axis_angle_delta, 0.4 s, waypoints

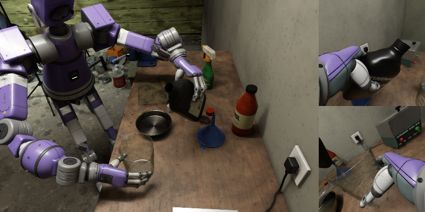R 639 -39 60, -14 88 -45, 99 16 0, 96, tips 15 -14 122, 21 109 122, 4 105 125, -13 103 122. L 647 199 240, 30 -40 -87, -94 -26 -20, 51, tips 14 -12 124, 20 -77 125, 4 -78 126, -13 -78 122. Camera 1058 -225 706, -61 45 -65, 63 77 -6

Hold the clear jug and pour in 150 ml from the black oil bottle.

right position: 0.0 0.0 0.0; gripper: 9.1; thumb: -0.1 0.4 0.1; index: 0.0 -0.2 0.1; middle: 0.0 -0.5 0.1; ring: 0.0 0.1 0.0
left position: 1.2 -4.9 -0.3; rotation: 0.43 0.34 -0.84 17.7; gripper: 3.6; thumb: 0.2 -3.2 -0.7; index: 0.0 1.9 -0.4; middle: 0.0 1.1 -0.3; ring: 0.1 0.3 -0.1
